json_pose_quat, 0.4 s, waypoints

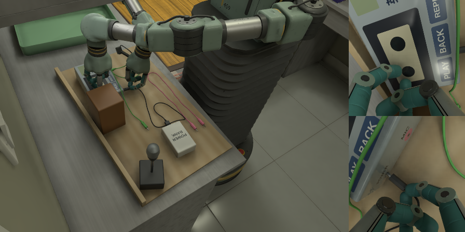R 478 -85 812, 34 0 -94, -94 -2 -34, 12, tips 0 29 102, 7 2 143, -6 2 143. L 595 -95 861, 9 2 -100, -97 -21 -9, 24, tips 0 -28 102, 13 -10 147, -13 -10 147. Base. Camera 786 586 1578, -39 -48 -79, -84 53 10
{"right": {"position": [0.478, -0.085, 0.812], "rotation": [0.121, -0.704, 0.689, -0.122], "gripper": 0.012, "thumb": [0.000, 0.029, 0.102], "index": [0.007, 0.002, 0.143], "middle": [-0.006, 0.002, 0.143]}, "left": {"position": [0.595, -0.095, 0.861], "rotation": [0.034, -0.777, 0.628, -0.029], "gripper": 0.024, "thumb": [0.000, -0.028, 0.102], "index": [0.013, -0.010, 0.147], "middle": [-0.013, -0.010, 0.147]}, "base": [0.000, 0.000, 0.000]}

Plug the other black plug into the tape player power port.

{"right": {"position": [0.492, -0.087, 0.815], "gripper": 0.000, "index": [-0.005, -0.001, 0.136], "middle": [0.006, 0.000, 0.136]}, "left": {"position": [0.589, -0.094, 0.846], "rotation": [0.032, -0.777, 0.628, -0.024], "gripper": 0.023, "index": [0.014, -0.005, 0.146], "middle": [-0.015, -0.004, 0.145]}}
